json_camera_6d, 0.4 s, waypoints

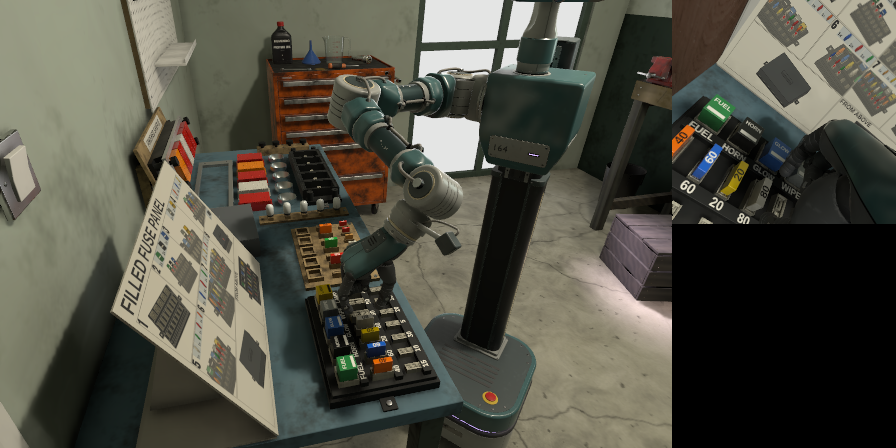R 48 138 708, -2 86 51, -97 10 -20, 23, tips 15 20 124, 15 73 125, 7 44 67, -10 42 59, -22 41 54. Camera 556, 0 -86 -51
{"arm": {"position": [0.048, 0.138, 0.708], "rotation": [0.224, 0.499, -0.837, -0.975, 0.100, -0.200], "gripper": 0.023, "thumb": [0.015, 0.020, 0.124], "index": [0.015, 0.073, 0.125], "middle": [0.007, 0.044, 0.067], "ring": [-0.010, 0.042, 0.059], "little": [-0.022, 0.041, 0.054]}}

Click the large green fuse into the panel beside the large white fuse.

{"arm": {"position": [0.015, 0.056, 0.827], "rotation": [0.222, 0.499, -0.837, -0.975, 0.102, -0.198], "gripper": 0.024, "thumb": [0.015, 0.021, 0.124], "index": [0.015, 0.073, 0.125], "middle": [0.007, 0.044, 0.074], "ring": [-0.010, 0.040, 0.065], "little": [-0.021, 0.039, 0.060]}}
